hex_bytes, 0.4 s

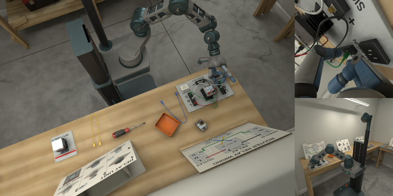R 356 1090 545, 23 62 -75, 92 12 38, 21, tips 0 -20 158, -23 0 98, 0 20 158, -127 0 135. Base. Camera 1996, -7 92 38, 100 7 0

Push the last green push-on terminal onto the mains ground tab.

7FB8007D46FA8338C1DE9800800800800800800800800800800800800800800800
